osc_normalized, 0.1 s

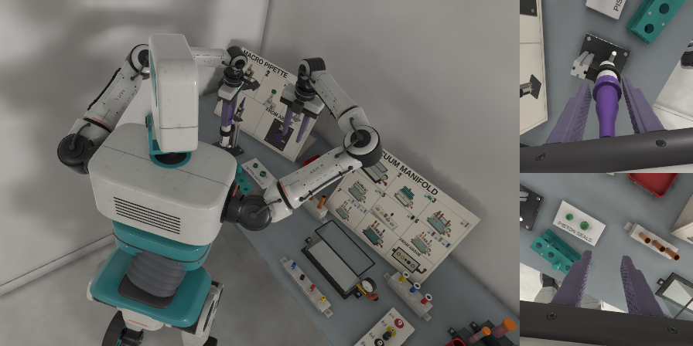R 444 -268 266, 0 0 -100, -27 -96 0, 42. L 533 -23 171, 1 0 -100, -99 11 0, 46. Base. Camera -577 -281 1154, 67 6 -74, 26 -95 16

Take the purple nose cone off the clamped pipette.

[0.000, 0.000, 0.000, 0.000, 0.000, 0.000, 0.34, 0.000, 0.000, 0.000, -0.001, -0.001, -0.338, 0.29, 0.000, 0.000, 0.000]
